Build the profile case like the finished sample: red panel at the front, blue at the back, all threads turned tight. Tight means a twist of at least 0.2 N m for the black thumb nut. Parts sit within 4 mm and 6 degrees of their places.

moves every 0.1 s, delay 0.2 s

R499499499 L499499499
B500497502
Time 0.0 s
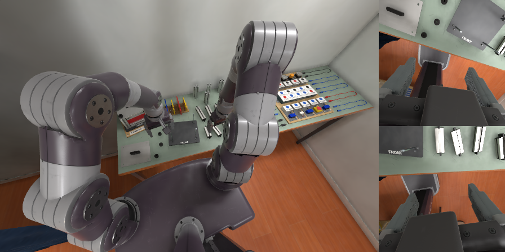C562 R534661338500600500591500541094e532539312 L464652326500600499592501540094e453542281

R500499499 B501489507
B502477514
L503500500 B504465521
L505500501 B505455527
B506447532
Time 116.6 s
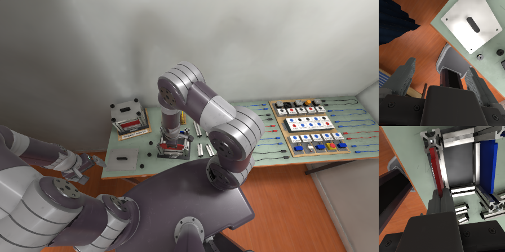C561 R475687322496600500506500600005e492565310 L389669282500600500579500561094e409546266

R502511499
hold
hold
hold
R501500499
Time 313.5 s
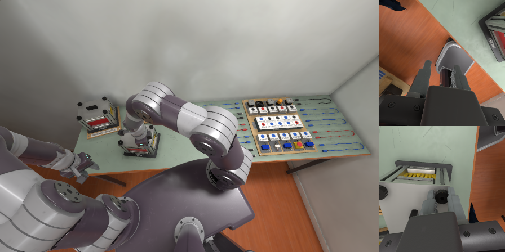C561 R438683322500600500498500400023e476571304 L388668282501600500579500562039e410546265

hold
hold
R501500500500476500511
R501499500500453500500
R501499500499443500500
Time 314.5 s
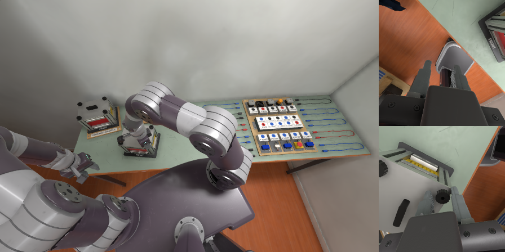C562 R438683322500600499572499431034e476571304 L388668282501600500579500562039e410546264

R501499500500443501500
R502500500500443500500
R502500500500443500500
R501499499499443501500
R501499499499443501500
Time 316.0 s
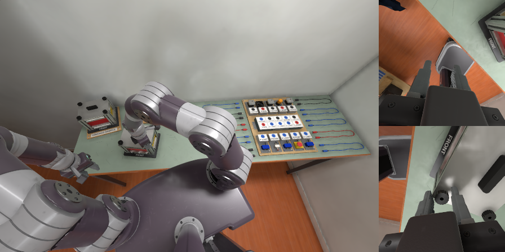C562 R438683322501600500429501570034e476571304 L388668282501600500579500562039e410546264

R501499500500444501500
R501499500500443501500
R501499499500443501500
R501500499500443501500
R502500499500451501481
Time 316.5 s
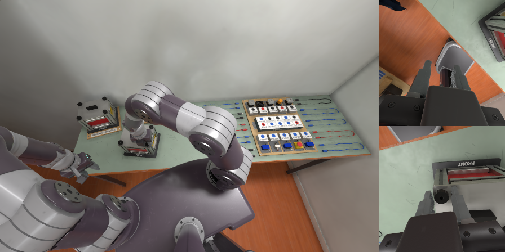C562 R438683322500600499403500474034e476571304 L388668282501600500579500562039e410546264

R502499500500490500500
R501499500500534500500
R501499500501557500500
R501499500501562499500
R501499500500561499500
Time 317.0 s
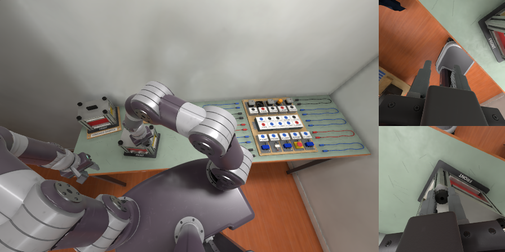C561 R438684322500600499409500459024e476571304 L388668282501600500579500562039e410546264

R501499499500561499500
R501499499501561499500
R500499499500562499500
R500499499500562499500
R500499500500562499500
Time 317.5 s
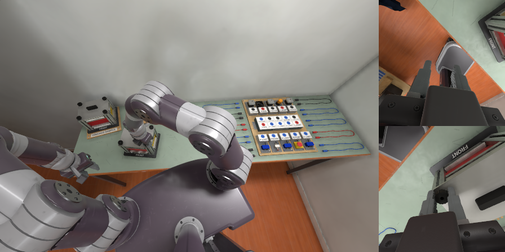C562 R438684322500600500423500564024e475570304 L388668282501600500579500562039e410546264

R501499500500561499500
R501499500500562499500
R500499500500561499500
R500499500500561499500
R500499500501561500500
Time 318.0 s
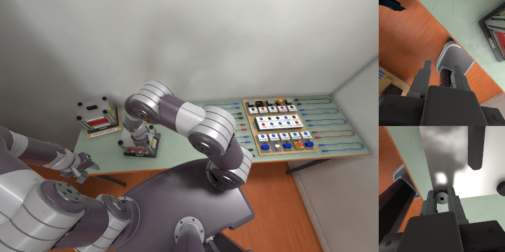C561 R438684322500600500525500597023e475570305 L388668282501600500579499562039e410546265

R500499500501561500500
R501499500501562500500
R501499500501562499500
R501499500501561499500
R501499500501561499500
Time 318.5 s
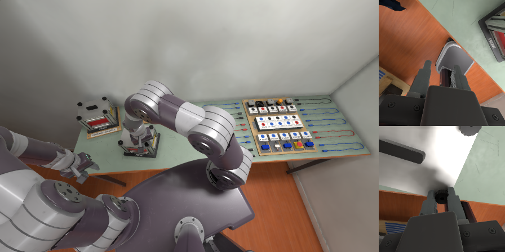C561 R438684322500600499598500520023e475570305 L388668282501600500579500562039e410546265

R501499500501561499500
R501499500500561499500
R501499500500561499500
R501499500500561499500
R501499500500562499500
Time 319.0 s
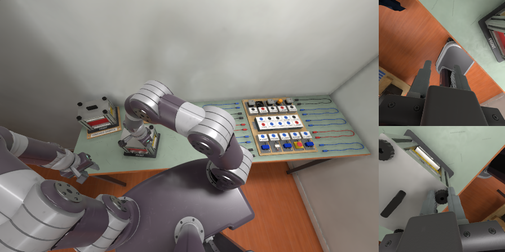C561 R438684322500600499561500421023e475570305 L388668282501600500579500562039e410546265

R501499500500554499511
R501499500500511499500
R501499500500466499500
R502500499500443500500
R502499499499439501500
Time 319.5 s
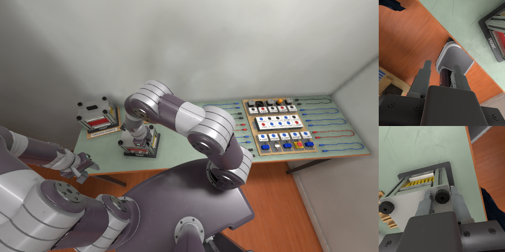C561 R438684322500600500493500400034e475570305 L388668282501600500579500562039e410546265

R502499499499439501500
R501499499500439500500
R501500499500438500500
R501499500499438501500
R502499500499439501500
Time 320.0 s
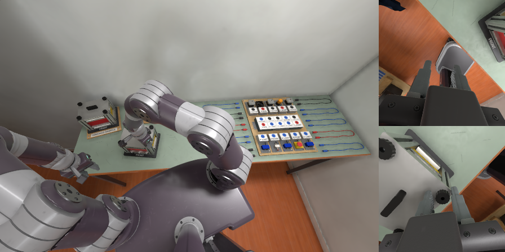C562 R438684322500600500584500446034e475570305 L388668282501600500579500562039e410546264

R502499500500438501500
R501499499500439501500
R501499499500439501500
R501499499500439500500
R502500500500438500500
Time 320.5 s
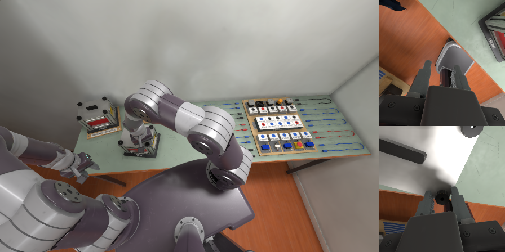C562 R438684322500600499579500562034e475570305 L388668282501600500579500562039e410546264

R501500500500439501500
R501499499499439501500
R501499499500438501500
R501499500500439501500
R502499500500439501500
